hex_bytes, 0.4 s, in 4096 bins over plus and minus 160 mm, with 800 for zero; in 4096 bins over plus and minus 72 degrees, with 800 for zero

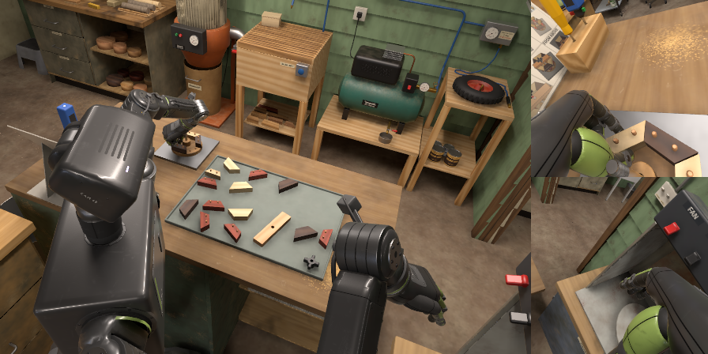R 251 561 312, 0 100 0, 98 0 19, 96, tips 15 -12 123, 21 106 124, 4 106 125, -13 107 122, -28 104 102. L -303 942 1217, -2 97 26, 98 -2 19, 8, tips 16 -31 124, 15 -65 125, 7 -45 63, -10 -43 56, -22 -41 51. Base. Camera 991, 5 67 74, 100 -7 0

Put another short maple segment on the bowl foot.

8008008008008008000008008008008008008008008008008008008008008008008047EB803800800800D0E7F29308457DB6E484280080080E80381180F7FB7FF80D800800800
